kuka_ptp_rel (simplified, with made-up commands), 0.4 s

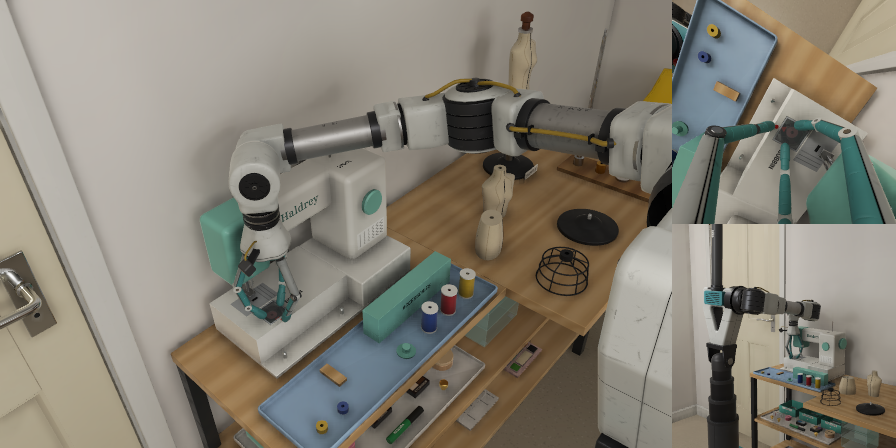R joints 81 12 -89 60 -99 83 -130, 622 39 830, 1 0 -100, 100 -2 1, 35, tips 0 -23 200, 21 13 200, -20 14 201. Torso joints 350. Base. Camera -27 497 1592, 58 -56 -59, -72 -69 -6

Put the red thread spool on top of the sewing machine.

PTP_REL {A1 0.40, A2 7.65, A3 -0.64, A4 17.85, A5 -0.33, A6 1.39, A7 10.43}
GRIP(35.6)
SET_thumb({thumb_x 0.0, thumb_y -2.2, thumb_z 0.2})
SET_index({index_x 1.4, index_y 0.4, index_z -0.9})
SET_middle({middle_x -1.8, middle_y -1.3, middle_z -1.2})
